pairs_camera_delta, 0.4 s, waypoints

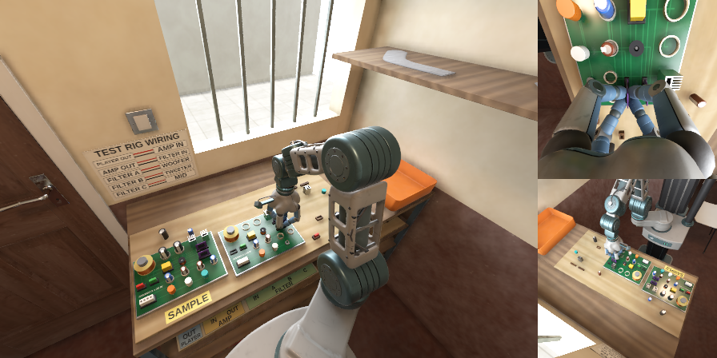R 52 158 808, 0 77 64, 32 -61 73, 9, tips 0 -14 155, 14 0 156, 0 15 157, -14 0 156. Base. Camera 714, 0 -76 -65

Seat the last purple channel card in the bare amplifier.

position x=-1 y=-4 z=-3 rotation rx=-0.1 ry=+0.2 rz=-0.8 grip=-9 thumb thumb_x=+0 thumb_y=+11 thumb_z=-5 index index_x=-18 index_y=+0 index_z=-10 middle middle_x=+0 middle_y=-19 middle_z=-10 ring ring_x=+17 ring_y=+0 ring_z=-10 | base forward=+0 left=+0 turn_left=+0.1
